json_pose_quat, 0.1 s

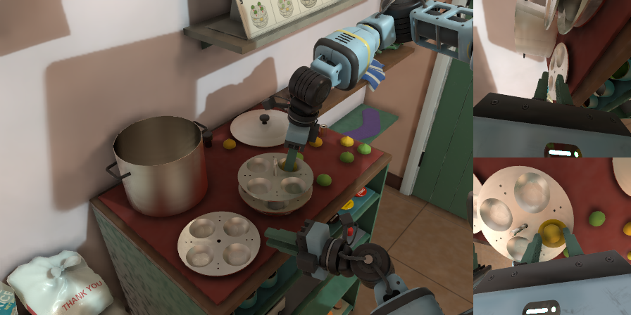R 448 -277 95, 16 2 -99, 6 -100 -1, 43. L 436 -47 62, 95 -23 -19, -18 5 -98, 16. Base. Camera 305 495 699, 28 -75 -60, -95 -32 -4
{"right": {"position": [0.448, -0.277, 0.095], "rotation": [0.006, -0.996, -0.032, -0.080], "gripper": 0.043}, "left": {"position": [0.436, -0.047, 0.062], "rotation": [0.394, -0.475, 0.607, -0.501], "gripper": 0.016}, "base": [0.000, 0.000, 0.000]}

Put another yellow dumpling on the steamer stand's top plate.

{"right": {"position": [0.447, -0.278, 0.098]}}
